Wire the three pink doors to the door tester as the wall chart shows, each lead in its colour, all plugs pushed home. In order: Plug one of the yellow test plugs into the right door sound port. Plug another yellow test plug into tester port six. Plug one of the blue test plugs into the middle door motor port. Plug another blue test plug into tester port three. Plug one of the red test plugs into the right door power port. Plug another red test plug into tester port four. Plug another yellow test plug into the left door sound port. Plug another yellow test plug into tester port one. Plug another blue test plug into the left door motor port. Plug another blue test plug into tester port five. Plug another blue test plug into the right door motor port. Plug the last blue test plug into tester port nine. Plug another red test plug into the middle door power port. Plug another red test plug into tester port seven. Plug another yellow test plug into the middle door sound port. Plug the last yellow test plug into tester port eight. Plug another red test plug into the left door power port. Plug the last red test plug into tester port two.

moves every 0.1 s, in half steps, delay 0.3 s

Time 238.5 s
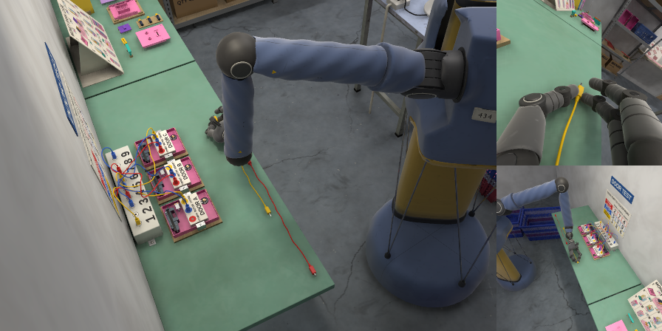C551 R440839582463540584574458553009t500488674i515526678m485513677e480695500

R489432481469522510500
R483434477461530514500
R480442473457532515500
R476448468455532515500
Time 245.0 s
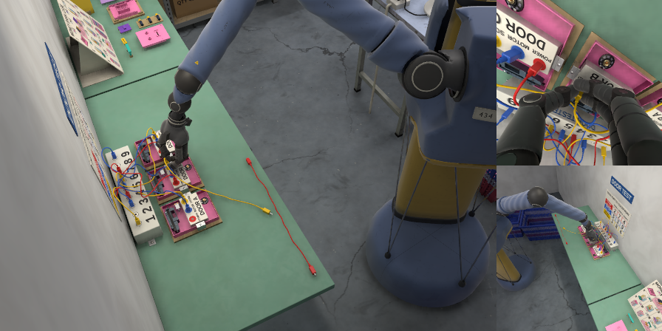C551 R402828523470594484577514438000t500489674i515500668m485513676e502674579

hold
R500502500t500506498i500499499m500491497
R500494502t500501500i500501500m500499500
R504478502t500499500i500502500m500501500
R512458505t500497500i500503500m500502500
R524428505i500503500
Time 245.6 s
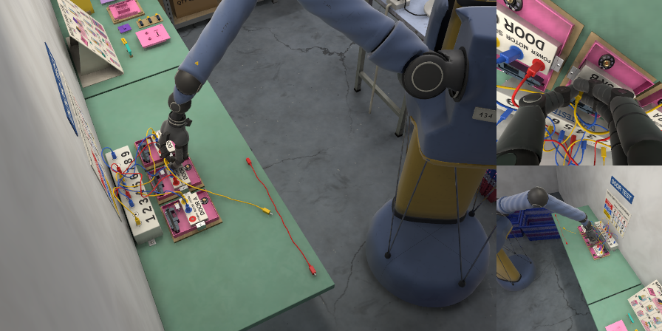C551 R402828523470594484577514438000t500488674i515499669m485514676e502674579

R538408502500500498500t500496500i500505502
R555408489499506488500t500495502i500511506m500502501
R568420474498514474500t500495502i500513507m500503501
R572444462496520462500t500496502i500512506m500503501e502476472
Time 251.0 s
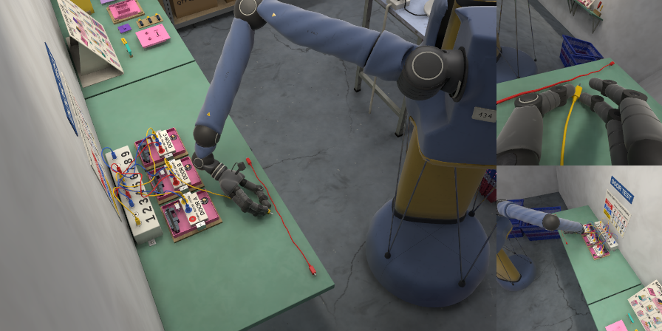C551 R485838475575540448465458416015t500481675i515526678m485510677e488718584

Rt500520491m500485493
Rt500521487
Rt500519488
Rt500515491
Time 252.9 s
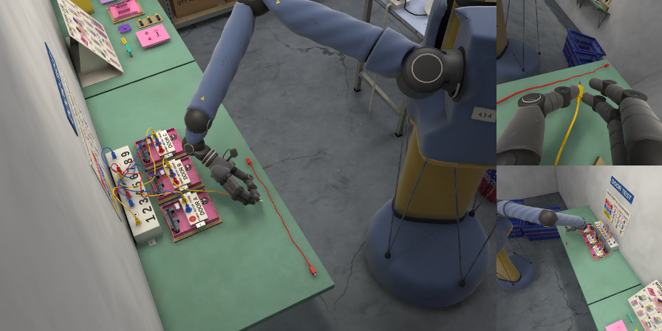C551 R474822480570553452477453415009t500489672i515526678m485514678e493702586

R418456535501482544500
R414458537501482544500
R414464537501482544500
R412468539501482544500
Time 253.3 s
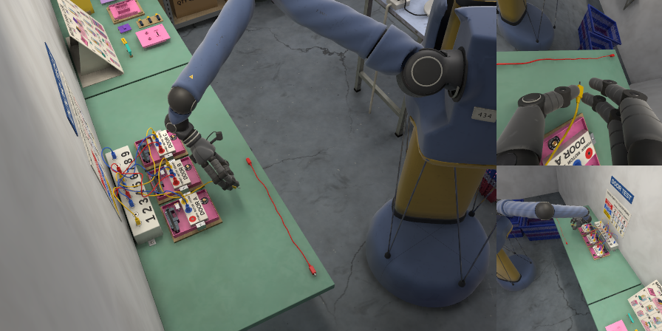C551 R455811488555573460504450414009t500489672i515526678m485514678e497688582

R412470539499484544500
R411474541499484544500
R409476541499484546500
R409480541501484546500
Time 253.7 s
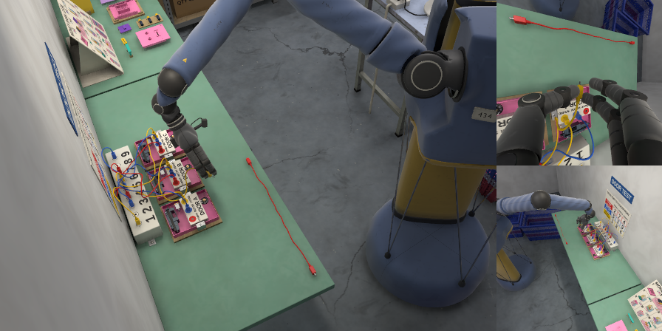C551 R436805496535588466530455416009t500489672i515526678m485514678e501675578

R409484541501484546500
R407486542499484546500
R407490542499484546500
R407494542499484546500
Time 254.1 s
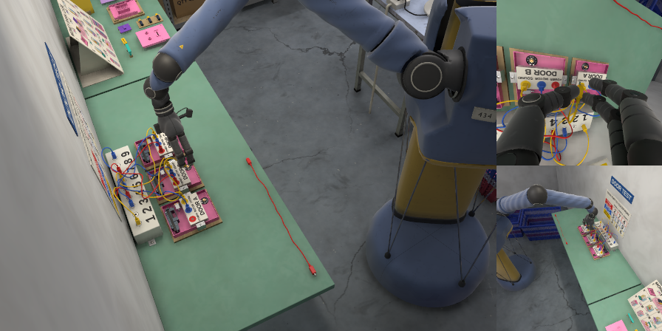C551 R415801504509595469553469421009t500489672i515526678m485514678e505669578

R407498542499484546500
R403502542499486544500
R401506540500488538500
R395514540498492526500
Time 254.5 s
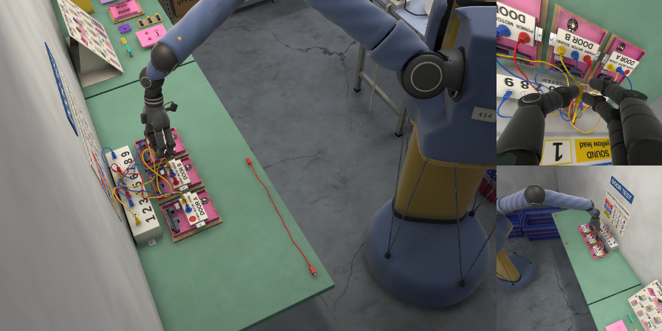C551 R394799513483593468570488429009t500489672i515526678m485514678e506670581

R394524538
R404542530500500506500
R423558519
R451558509
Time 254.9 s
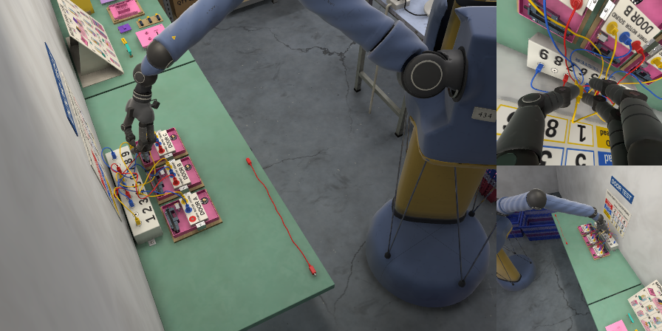C551 R371801521467587465576503435008t500490672i515526678m485514678e500680580

R478546503
R496526500
hold
hold
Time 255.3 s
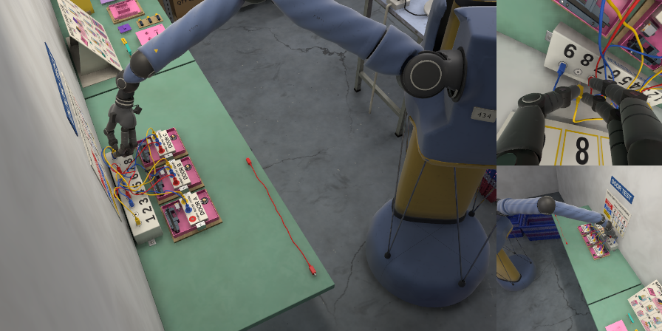C551 R356813525466587465576504436007t500490671i515526678m485514678e491692575

hold
hold
hold
Ri500492501
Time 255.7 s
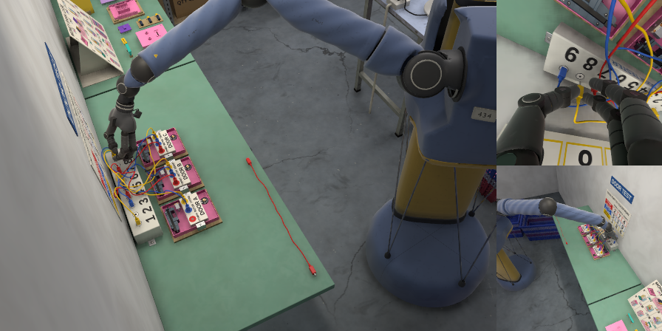C551 R356815525465587465576505435008t500490671i515526678m485514678e491693576

Ri500485495
Ri500485495
Ri500485494
Ri500486494
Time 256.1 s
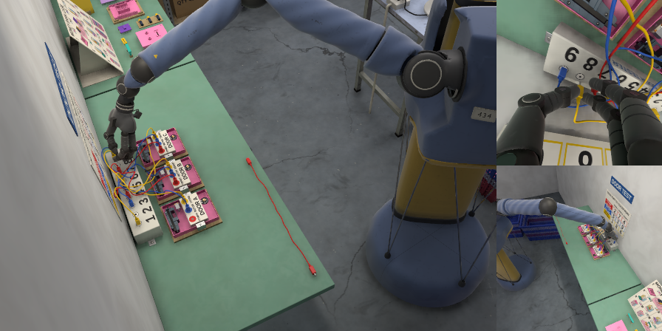C551 R356815525465587465576505435006t500490671i515523679m485514678e491693575

Ri500487494
Ri500490495
hold
hold
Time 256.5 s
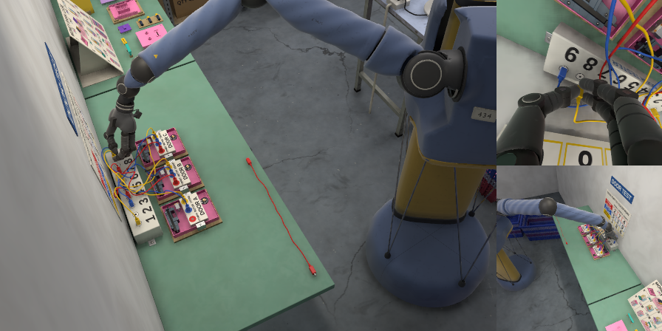C551 R356815525465587465576505435000t500490671i515504671m485514678e491693575

hold
R502504502498500500500
R502510502
R502512502498500500500
R502508500
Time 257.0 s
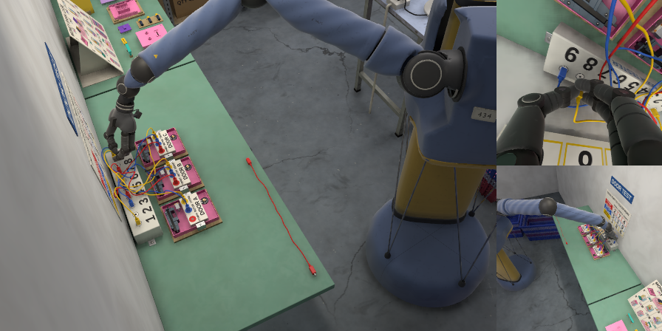C551 R356816525465587465576504435000t500490671i515501670m485514678e491693576

R502506498
R500504498
R500504500
R500504500
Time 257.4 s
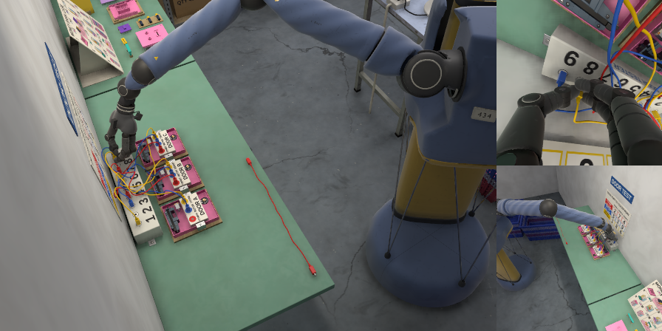C551 R356818525465586464576504435000t500490671i515501670m485514678e490695576

R500506500
R500508500
R502506500
hold
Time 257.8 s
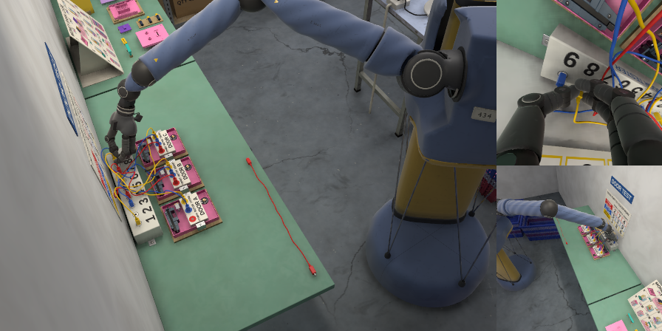C551 R355820525465586464576504435000t500490672i515501670m485514678e490697575

hold
hold
R500506498
R500508498
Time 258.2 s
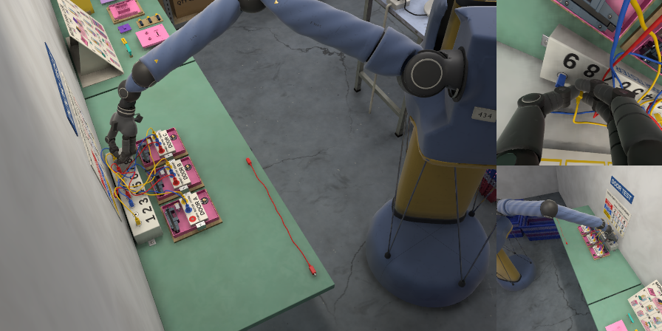C551 R355820525465586464576504435000t500490671i515501670m485514678e489697576

R500510500
R500510500
R500514500
R500516500
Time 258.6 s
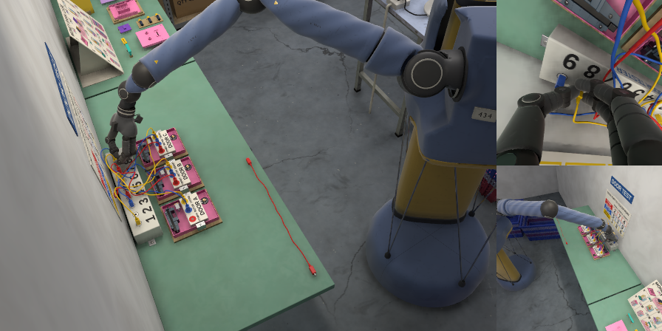C551 R355821525465586464576504435000t500490671i515501670m485514678e489698575

R500518500
R500520498
R498522498
R498524498
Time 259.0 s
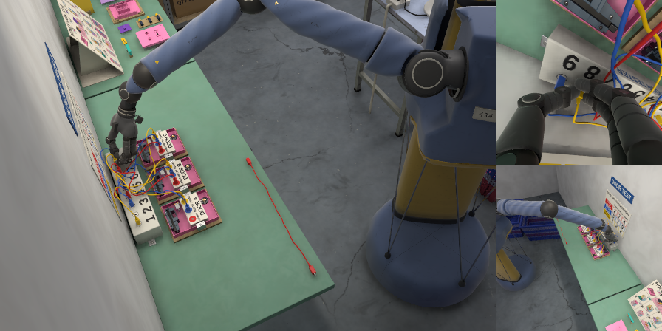C551 R355822525464586464576504435000t500490671i515502670m485514678e489699575

hold
R498516500
R498516500500500498500
hold
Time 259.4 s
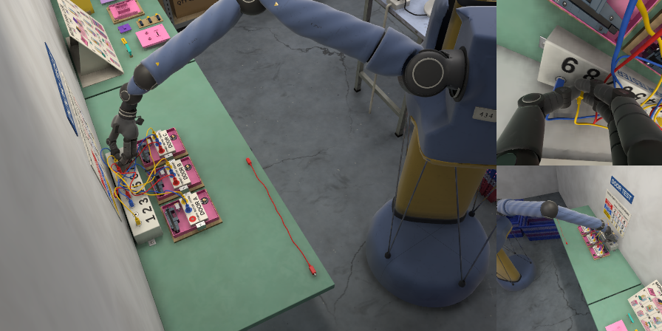C551 R356823525464586464576504435000t500491670i515502670m485515678e489699575

R498514500t500507497i500496498m500485494
R500506498500500498500t500502499i500499499m500495498
R504494498500500500500t500499500i500501500m500501500
R508478502t500497500i500503500m500502500
R517458511i500502500m500501500
R533428520
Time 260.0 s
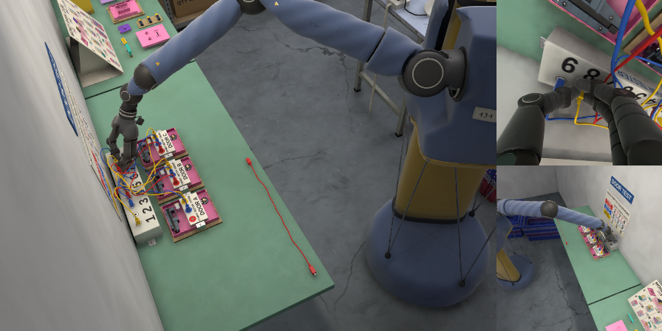C551 R356823525463586464575505434000t500491670i515503670m485516678e489698576

R551410523502498500500t500501500i500502501
R573416522510492497500t500496503i500508504m500502500
R589432513519486491500t500493505i500512506
R590454503531478488500t500492505i500512506m500503500e520430463
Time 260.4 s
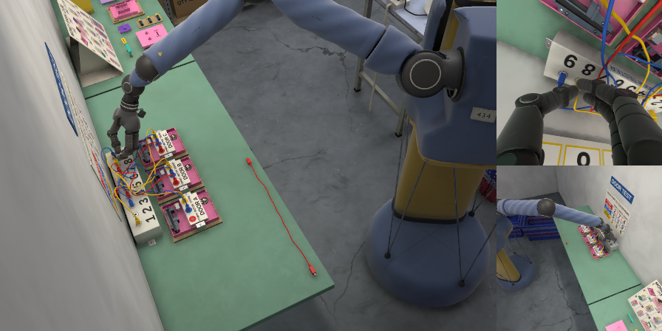C551 R362811528463586465575506435000t500488670i515505670m485518678e496687581

R586472497541470486500t500494503i500508504e505452452
R584484495545466485500i500505502m500501500e493470449
R584488495545466483500t500498501i500503501e487482449
R583492493543470485500t500498501e484482441
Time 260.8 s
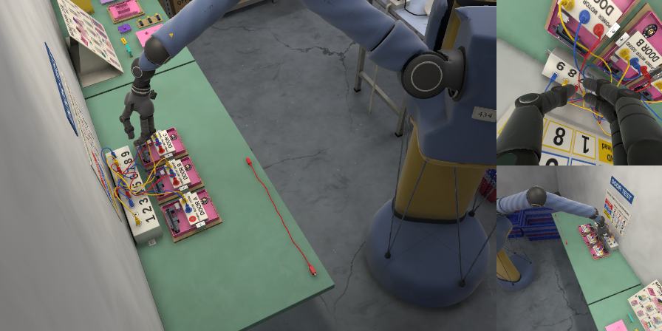C551 R378801530471593476583512446014t500481675i515516676m485520678e503672579

R579496493541472486500e483474421
R575498492541472486500
R575502492541472484500
R579506491541472484500
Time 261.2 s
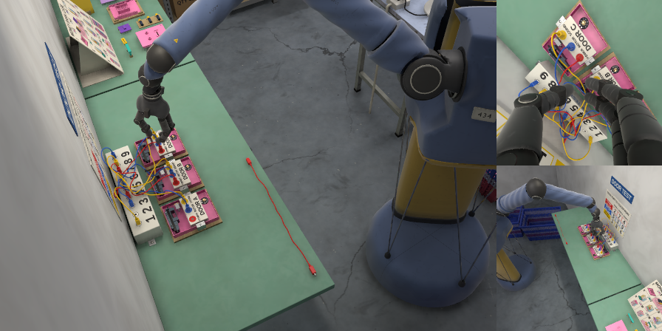C551 R398799530483598504595517474019t500478677i515520678m485521678e505661568

R581510491543470487500
R583510493545468487500
R585512493545470485500
R585516491545470485500
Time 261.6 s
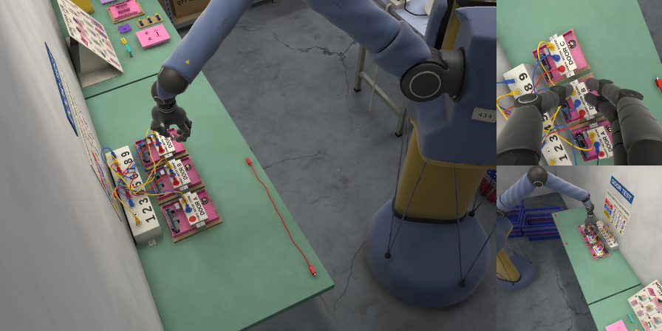C551 R412800529488596527599513497020t500478677i515520678m485521678e505654552

R583518491543470487500
R581520493541470486500
R578520495541472488500
R577522493539474488500
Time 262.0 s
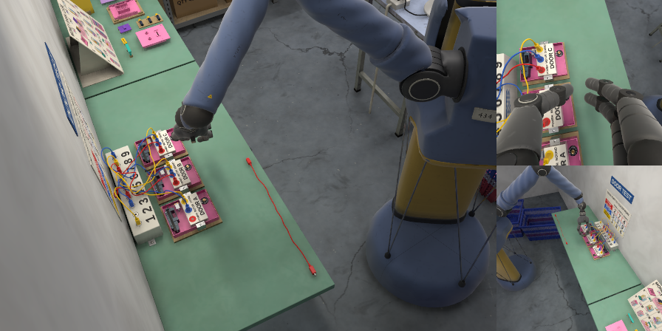C551 R432803527486581556597499525020t500478677i515520678m485521678e504650522

R571522492537476488500
R564524494535476490500
R562526496533478490500
R560528496529480490500e482566403
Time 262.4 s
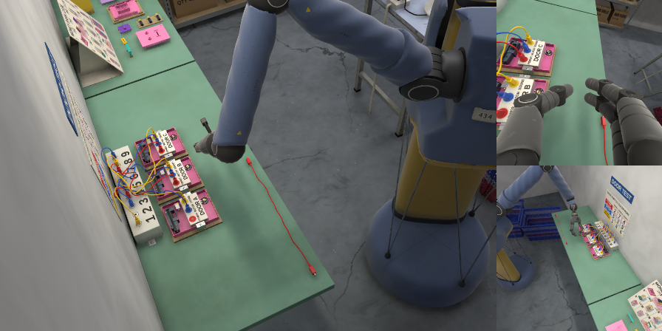C551 R447808526479564574589481542020t500478677i515520678m485521678e502655500

R556532495527482492500
R556532495524482493500
R556544495520486493500
R558564496512492497500
